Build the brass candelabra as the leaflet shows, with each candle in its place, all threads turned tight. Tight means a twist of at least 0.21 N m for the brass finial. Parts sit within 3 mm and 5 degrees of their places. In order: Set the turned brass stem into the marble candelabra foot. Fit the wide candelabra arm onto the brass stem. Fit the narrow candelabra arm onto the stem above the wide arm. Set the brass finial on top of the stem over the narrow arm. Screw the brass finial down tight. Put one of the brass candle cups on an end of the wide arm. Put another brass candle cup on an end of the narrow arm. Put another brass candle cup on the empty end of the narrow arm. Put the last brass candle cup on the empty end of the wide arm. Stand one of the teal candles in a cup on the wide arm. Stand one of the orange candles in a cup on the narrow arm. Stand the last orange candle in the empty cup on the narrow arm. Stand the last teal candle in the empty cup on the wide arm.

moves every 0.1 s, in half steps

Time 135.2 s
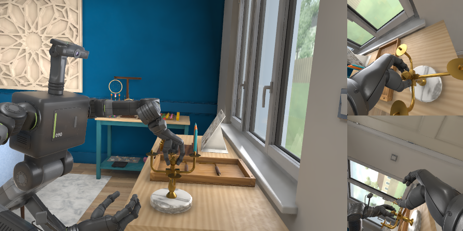C508 R472580417543458580587495450050t515514625i524579625m506579625r490540566l479539559e365565402 L505578494500600500409500459023t515474624i524436626m506436625r490460562l479460556e474533563

Ll500500498
L498500501r500500497l501499498
L498500501500502500500t500493498l501499498
L498500501500510500500
L498498501500524500500t501492498i499507498r500499498l500500498
L498498501500548500500t501491498m500504498
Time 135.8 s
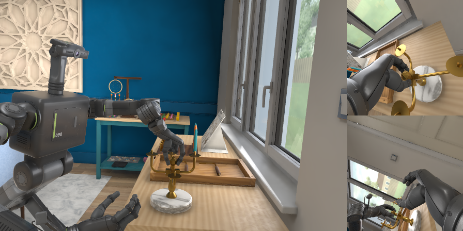C508 R472580417543458580587495450050t515514625i524579625m506579625r490540566l479539559e365565402 L505578494500600500407500463023t515473624i523436626m506436625r490460559l479459553e474533565

L500498502500570502500t501490498i499508498m500505498r500499498l500499498e512496562
L498498501500590502500t501491498i499507498m500504498l500499499
L498498501500604500500t501494499i500506498m500503499r499499499
L498498501498610500500t501493498e504514585
L497498503498610500500t501492498m500504499r499498499
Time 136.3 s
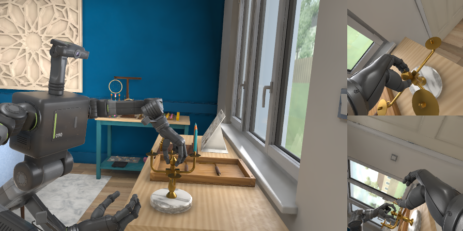C508 R472580417543458580587495450050t515514625i524579625m506579625r490540566l479539559e364566402 L505578494500600501409499541023t515474624i524436625m506436625r490459557l479459551e476534584

L497498503500604500500t501490498i499506498
L498498501500602500500t501490498i498507498
L500498502500600502500m500505498
L500498502498598501500i499507498
L499498504498598500500
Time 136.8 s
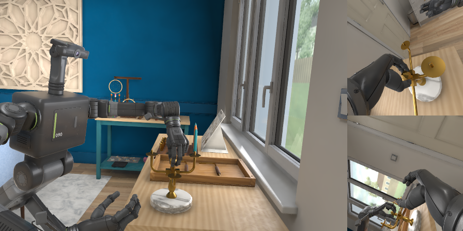C508 R472580417544458580587495450050t515514625i524579625m506579625r490540566l479539559e364566402 L505578494499600501472499596022t515474624i524436625m506436625r490457556l478459551e476540591

L499498504498600500500
L500498502500596500500
L500498502500588500500e498500423
L497498503498574500500
L499498504499554498500
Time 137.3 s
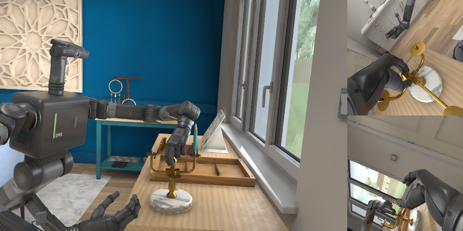C508 R472580417543458580587495450050t515514625i524579625m506579625r490540566l479539559e364566402 L505578494499600500546500589022t516474624i524436625m506437624r490457556l478459551e476543576

L499498504500530498500t500495499i499503499m500502499
Lt501500500i500501500m500501500
L499498504500498500500t500501500i500499500m500499500
L499498504500494500500t500502500i500498500m500498500
L499498504500492500500t500502500i500498500m500497500
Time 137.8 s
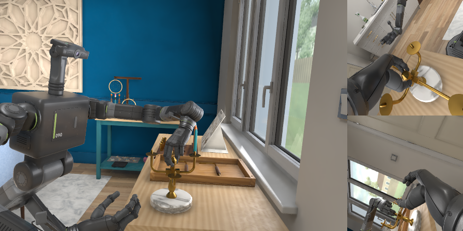C508 R472580417543458580587495450050t515514625i524579625m506579625r490540566l479539559e364566402 L505578494500600500556500583026t516475624i524434626m506435625r490457556l478459551e476543573

L500498502500492500500t500503500i500498500
L500498502500478500500t500501500m500498500
L500498502500454500500i500497500m500498500r500501502l500501502
L499498504500428498500t499499500m500498500r500502506l500502505e504498571
L499498504500408498500m500498500r500501505
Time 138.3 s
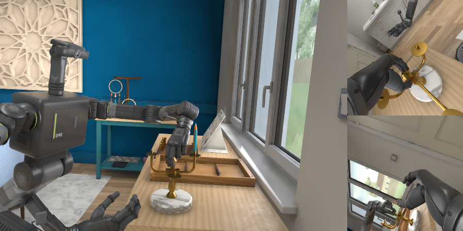C508 R472580417543458580587495450050t515514625i524579625m506579625r490540566l479539559e364566402 L505578494500600501529499596031t516477624i524431626m506432625r490459559l478460553e476543581

L497496503498400500500l500501502
L496498501498400501500r500500502l501500502
L498498501498402501500r500500502
L498498500500404500500e500482502
L498496500500402500500r500500502l500500502
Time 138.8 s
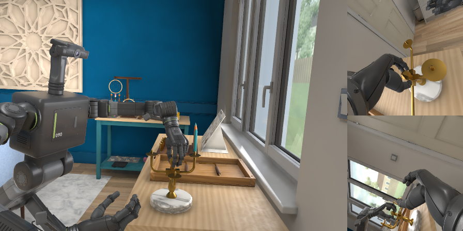C508 R472580417543458580587495450050t515514625i524579625m506579625r490540566l479539559e365566402 L505578494500600501448499586031t515476624i524430626m506431625r490459563l479461557e476538592

L500496502500400500500r500500502
L500496502498396500500
L500498502500394500500l501500501
L500498502500394500500r500501501e496478415
L500498502500404498500
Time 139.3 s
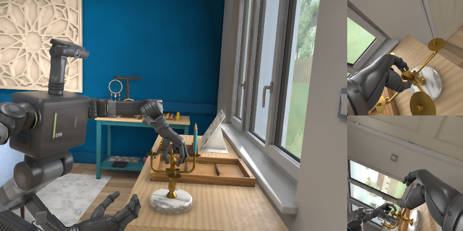C508 R472580417543458580587495450050t515514625i524579625m506579625r490540566l479539559e365566402 L505578494499600500401499515031t515476624i524430626m506431625r490459565l479461559e476534578

L500498502500420498500t500496500i500504500m500502501
L499498504502442500500t500495500i500506500m500504501e489494442
L499498504501462502500t500495500m500504500
L499498504500480500500t500501500i500506500m500506500
L499500504500492500500i499501500m500503500
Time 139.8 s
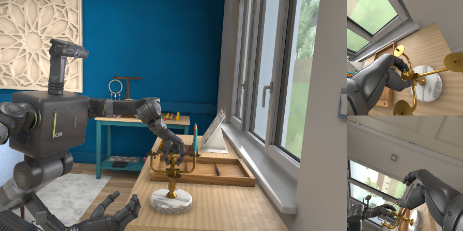C508 R472580417543458580587495450050t515514625i524579625m506579625r490540566l479539559e365565402 L505578494500600500405500469025t514474625i524435626m506434626r490460566l479461559e474532566

Lt501494499i499503499m500502499
L498498501t501488497i499504498m500502498r500500498l500500498
Lt502485497i499506498m500504498r500500497
L498498501500506500500l501500497
L500496502500514500500t502488497r500500497
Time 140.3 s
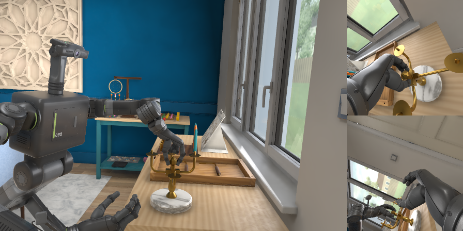C508 R472580417543458580587495450050t515514625i524579625m506579625r490540566l479539559e365565402 L505578494500600500405500470022t514473624i524436625m506435625r490460563l479461557e474532566

L500496502500532500500i499507498r500500497l501499498
L500498502498554500500l500500498
L500498502498578500500t501488497r500500497l500500498e510502570
L500498502500594502500
L500496502500602500500r500499497l500499498
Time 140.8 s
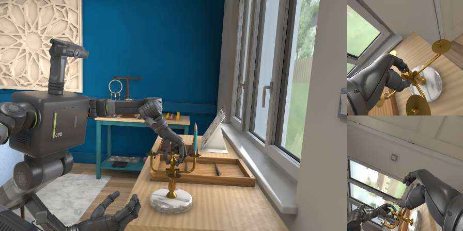C508 R472580418543458580587495450050t515514625i524579625m506579625r490540566l479539559e365565402 L505578494499600501402499520022t515473624i524436625m506436625r490460560l479460554e476533579

L500498502498604500500e501516572
L498498501498602500500
L500496502500600500500r500499498l500499498
L500498502500598500500
L500496502498596500500
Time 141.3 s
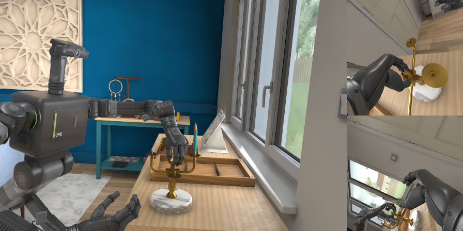C508 R472580417543458580587495450050t515514625i524579625m506579625r490540566l479539559e365565402 L505578494500600501452499588022t515473624i524436625m506436625r490459557l478459551e476538591

L500496502498598500500t500488497r500498499
L500498502498600500500
L498496501500598500500
L498496501500592500500
L498496501500578500500
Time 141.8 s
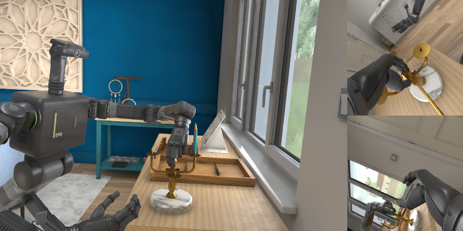C508 R472580417544458580587495450050t515514625i524579625m506579625r490540566l479539559e365565402 L505578494500600500524500597022t516473624i524436625m506436625r490457556l478459551e476544581

L498496501500560500500
L497496503500538500500t499491498i499505499m500502499
L497496503500512498500t500498500i500501500m500501500
L498496501502486499500t500501500i500499500m500499500e503494513
L499498504502458499500t500501500i500499500m500498500
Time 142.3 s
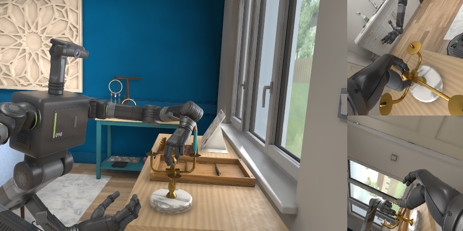C508 R472580417543458580587495450050t515514625i524579625m506579625r490540566l479539559e365565402 L505578494500600500553500585024t515474625i524435626m506436625r490457556l478459551e476543574

L499498504502436500500t500501500i500498500m500497500
L499498504500416500500t501502500i500497500m500497500
L497498503500402500500t501503500i500497500m500497500e499482572
L497498503498400500500t500502500i500497500m500497500r500501501l500501501
L498496501498402500500t499500500r500501502l501502503
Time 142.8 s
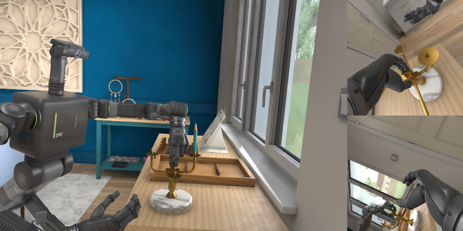C508 R472580417543458580587495450050t515514625i524579625m506579625r490540566l479539559e364565402 L505578494500600501493499600031t516477625i524432626m506432625r490457556l478459551e476540590

L498500501498404500500r500502506l501502505e500484510
L498498500498402500500r500501504
L500498502500400500500t500499500r500501506
L500496502500396500500r500501505l500500502
L500496502500396500500
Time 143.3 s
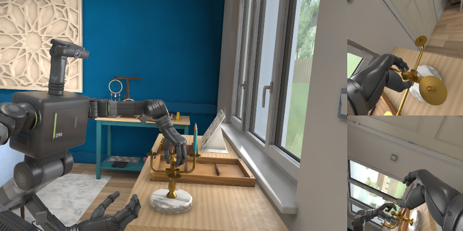C508 R472580417543458580587495450050t515514625i524579625m506579625r490540566l479539559e365566402 L505578494500600501422499562031t515477625i524430626m506430625r490459563l479461556e476536587

L500498502500394500500l500500502
L500498502500400500500e493484416
L500498502500412500500t500498500i500503500m500501500l500500502
L499496504500432500500t500494500i500507500m500505500
L497498503502452500500t500494500
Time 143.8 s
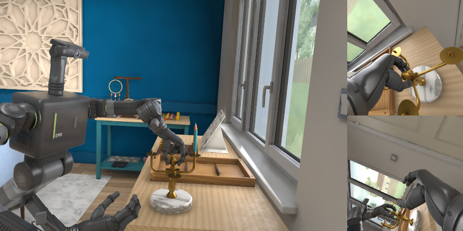C508 R472580417543458580587495450050t515514625i524579625m506579625r490540566l479539559e364566402 L505578494500600499402500481027t515475625i524433626m506432625r490460566l478461559e475533569

L499498504502472500500t500499500i500507500m500505500
Lt500497499i499503499m500501500
Lt501493498i499504499m500502499
Lt502487497i499504498m500503498r500500498l501500498
Lt503485496i499506498m500505498r500500497
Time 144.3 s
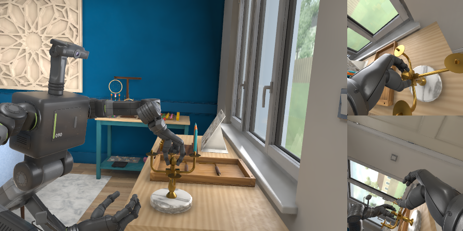C508 R472580417543458580587495450050t515514625i524579625m506579625r490540566l479539559e364566402 L505578494500600500405500469023t514473625i524436626m506435625r491460565l479461558e474533566

Li499507498l501499497
Lr500500497
Lr500500497l501500498
L501498504l500500498
Lr499500497l500500498e499492498
hold
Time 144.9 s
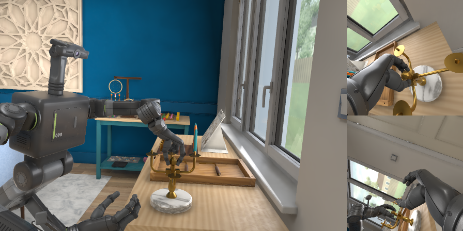C508 R472580417543458580587495450050t515514625i524579625m506579625r490540566l479539559e364566402 L505578494500600500405500469022t514473624i525436626m507435625r490460560l479460555e474533566

Lr500499497l500499498
L501498502
L501498502498502500500
L501498502498510500500r499499499l500499498
L501498504500524500500
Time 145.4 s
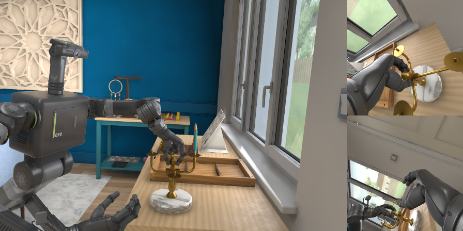C508 R472580417543458580587495450050t515514625i524579625m506579625r490540566l479539559e365565402 L505578494500600500404500473022t515473624i524437626m507436625r490459557l478459552e474532567

L501498502500546500500
L501498502500568500500r500499499
L501498502498588500500e509502574
L500498502498600500500
L500498502500606500500
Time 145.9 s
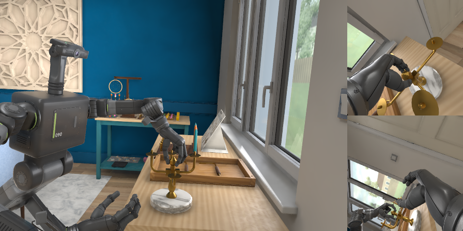C508 R472580418543458580587495450050t515514625i524579625m506579625r490540566l479539559e365565402 L505578494500600501404499529022t516474624i524437626m506436625r490458556l478458551e476533581

L500498502500606500500
L500498502498602500500
L499498504498598501500t499486497m500502499r500499500
L501496504498598501500
L501498502498598500500
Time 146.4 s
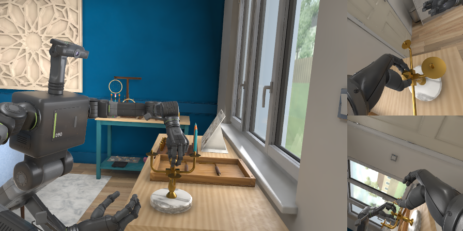C508 R472580417544458580587495450050t515514625i524579625m506579625r490540566l479539559e365565402 L505578495499600501468499595022t516473625i525436626m507435625r490457556l478458551e476539591

L501498502498600500500
L500498502498600500500
L500498502498594501500e500508430
L500498502498586501500
L500496502498568500500
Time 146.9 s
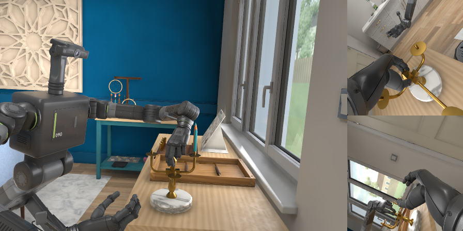C508 R472580417544458580587495450050t515514625i524579625m506579625r490540566l479539559e365565402 L505578494500600500544500590022t516472625i525435626m507435625r490457556l478458551e476543579

L500496502500548500500t499489497
L500498502500522500500t499495499i499504499m500502500
L500498502500498500500t500501500i500499500m500499500
L500498502500468500500t500501500
L499498504500444498500t500501500i500498500m500498500e506502561
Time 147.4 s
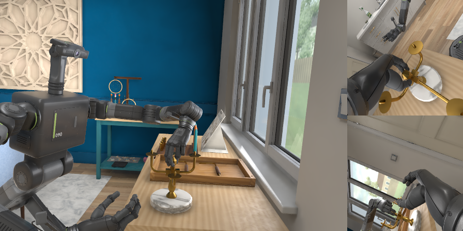C508 R472580417543458580587495450050t515514625i524579625m506579625r490540566l479539559e365565402 L506578494500600501545500589025t515474625i525434626m507434625r490457556l478458551e476543574

L499498504500422498500t500502500i500498500m500497500
L497496503500406500500t501504500i500496500m500496500
L498496501498400500500t501503500i500496500
L498496501498400500500m500499500e498468545
L498498501498402500500t499500500r500501502l500502504
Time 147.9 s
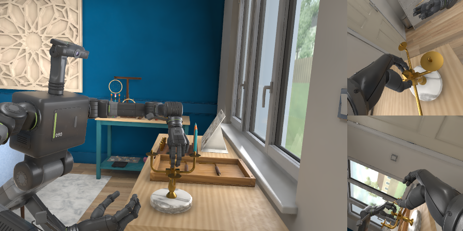C508 R472580417543458580587495450050t515514625i524579625m506579625r490540566l479539559e364565402 L506578495500600501468499595033t516477625i525429626m507430625r490457556l478458551e476540591

L498498501498402501500i499501499r500502506l500501503e500488498
L498498501498402501500t499499500r500501504l501502506
L500498500500398500500l501501504
L500496500500394500500r500502503l500500503
L500498502500392500500r500502504l500500502
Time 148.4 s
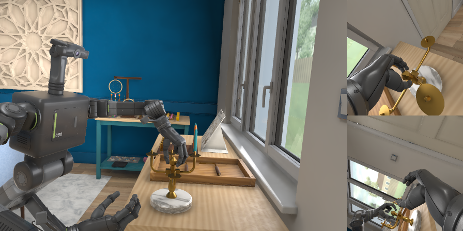C508 R472580417543458580587495450050t515514625i524579625m506579625r490540566l479539559e365566402 L505578494499600500411499546031t515476625i524430625m507430625r490459561l479461557e476536585

L500496502500396500500l500500502e495478419
L500496502500408500500r500500502
L499496504502424500500t500494499i500504500m500504500r500499502e488482427
L499498504502446500500
L499498504502466500500t500499500i500505500m500505500
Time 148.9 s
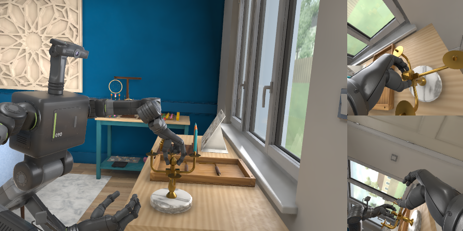C508 R472580417543458580587495450050t515514625i524579625m506579625r490540566l479539559e365565402 L505578494500600500404500473026t514475624i524433625m507434625r490460566l478461559e475532568

L499500504500484500500i500505500m500505500
L501498502500494500500i500505500m500505500
L500498502i500505500m499500500
Lt501496500i499500500m500501500
Lt501491498i499501499m500502499r500500499
Lt502489498i499503499m500504499r500500497l501500497
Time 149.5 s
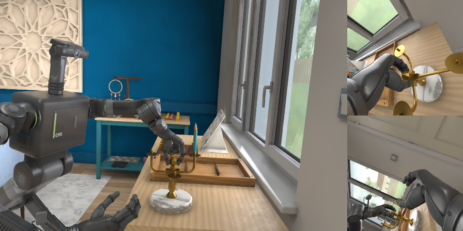C508 R472580417543458580587495450050t515514625i524579625m506579625r490540566l479539559e365565402 L505578494500600500405500469024t514475625i524436625m507436626r490460566l478461559e474533566

hold
L498500501m500504498r500500497
Lr500500497l501500498
Li499504498r500500497l500500498
Lt502490497i499505498m499505498r500500497l500500498
Lt502489497r500500497l500500498
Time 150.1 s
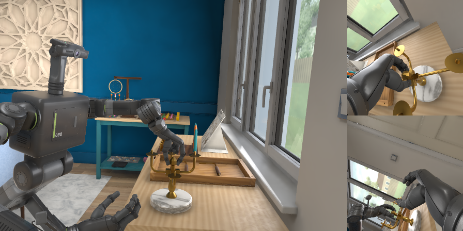C508 R472580417543458580587495450050t515514625i524579625m506579625r490540566l479539559e365565402 L505578494500600500405500469023t514474624i524436625m506436625r490460560l479460554e474533566

L500498502l500499498
L500498502500506500500r500499497l500499498
L500498502500516500500
L500498502500536500500
L500498502498558500500t501489497i499506498m500506498r499499499l500499499
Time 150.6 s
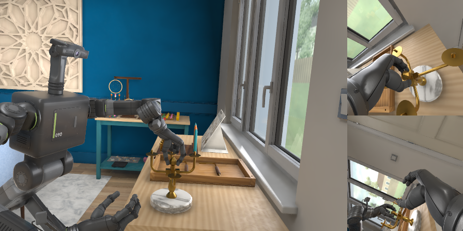C508 R472580417543458580587495450050t515514625i524579625m506579625r490540566l479539559e365565402 L505578494500600501401500485022t515474624i523436625m506437625r490459557l479459552e475533569

L500498502498580500500e510502572
L500498502500596500500r499499499
L498498501500604500500i500506499m500505499r500498499
L498498501500606500500
L497498503498604500500e499518557
